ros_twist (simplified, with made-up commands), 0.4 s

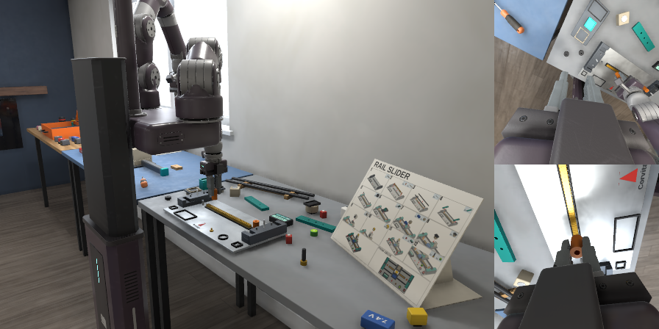R 278 88 97, 0 -1 -100, -100 -1 0, 21. L 303 353 387, 0 0 -100, 34 -94 0, 30. Base. Camera -502 -1130 567, 59 77 -24, 79 -61 -1

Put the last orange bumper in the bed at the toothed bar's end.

right_twist: {linear: {x: -0.003, y: 0.200, z: -0.043}, angular: {x: 0.01, y: -0.01, z: -0.02}}
right_gripper: {position: 0.000}
left_twist: {linear: {x: 0.000, y: 0.000, z: 0.000}, angular: {x: 0.00, y: 0.00, z: 0.00}}
left_gripper: {position: 0.030}
cmd_vel: {linear: {x: 0.000, y: 0.000}, angular: {z: 0.000}}
